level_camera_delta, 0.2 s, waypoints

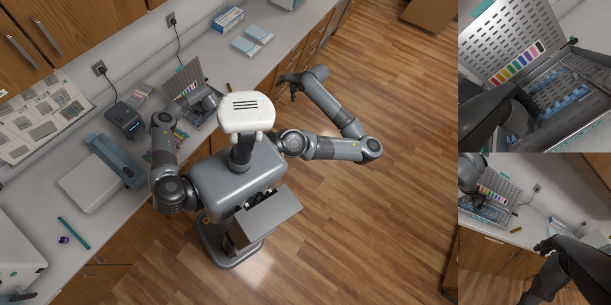R 324 873 777, 0 100 0, -52 0 85, 96, tips 17 -13 122, 29 106 123, 6 107 125, -18 107 121. L -110 1094 786, 6 100 -2, 81 -6 -59, 1, tips 16 -37 124, 24 -55 124, 6 -55 124, -14 -43 56. Base. Camera 1121, 4 90 44, 100 -4 0

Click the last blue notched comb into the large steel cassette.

R500501501500500500500 L501502496500500500499t505469486i499516493m500512493r500500500 B500500500
